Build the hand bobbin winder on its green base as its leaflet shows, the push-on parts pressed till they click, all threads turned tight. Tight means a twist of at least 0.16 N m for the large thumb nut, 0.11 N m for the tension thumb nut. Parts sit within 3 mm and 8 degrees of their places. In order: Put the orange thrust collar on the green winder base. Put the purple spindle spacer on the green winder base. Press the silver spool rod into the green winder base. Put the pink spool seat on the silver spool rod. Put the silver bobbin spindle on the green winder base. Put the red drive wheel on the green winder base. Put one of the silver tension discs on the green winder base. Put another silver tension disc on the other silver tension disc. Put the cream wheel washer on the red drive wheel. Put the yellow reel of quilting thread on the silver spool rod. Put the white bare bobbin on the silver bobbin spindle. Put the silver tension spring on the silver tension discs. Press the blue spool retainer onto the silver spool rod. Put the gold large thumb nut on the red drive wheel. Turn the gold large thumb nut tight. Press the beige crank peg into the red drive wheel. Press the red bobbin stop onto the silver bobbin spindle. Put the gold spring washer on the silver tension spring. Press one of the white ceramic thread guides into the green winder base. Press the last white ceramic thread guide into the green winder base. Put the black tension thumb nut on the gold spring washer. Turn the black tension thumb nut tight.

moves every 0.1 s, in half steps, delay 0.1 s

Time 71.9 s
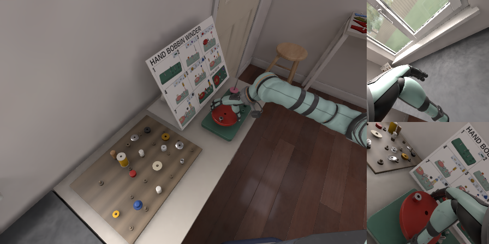C553 R545638361499600499412499547081t513484600i518594601m503594603e633603321 L472573170500600500600500507081t513510603i518411604m503410605e531590186

R501494497
R501496497
R502502499
R503510498
R502514496
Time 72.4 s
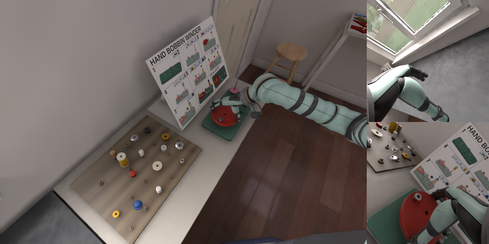C553 R545639361499600499412499547081t513484600i518594601m503594603e633604321 L472573170500600500600500507081t513510603i518411604m503410605e531590186

R501514497
R502514499
R502512499
R501504497
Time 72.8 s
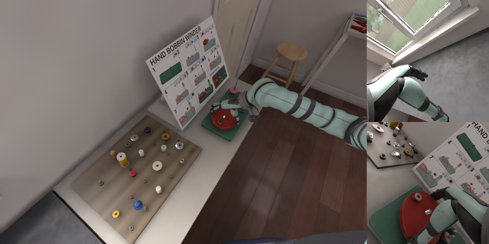C553 R545644361499600499412499547081t513484600i518594601m503594603e633606319 L472573170500600500600500507081t513510603i518411604m503410605e531590186

hold
R503496498
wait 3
R502496499t499513504i499492503m500495501
Rt500504501i500497501m500498500
R502494499t500499500i500501500m500501500
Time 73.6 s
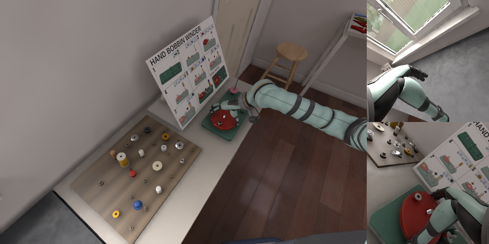C553 R545644361499600499412499547081t512484600i518595601m503595603e633606319 L472573170500600500600500507081t513510603i518411604m503410605e531590186

R502492499t500499499i500501499m500501499
Rt499498499i500501499m500502499
R501492497t498498498i500502498m500502498
R498480497t500496497i500505496m500505496
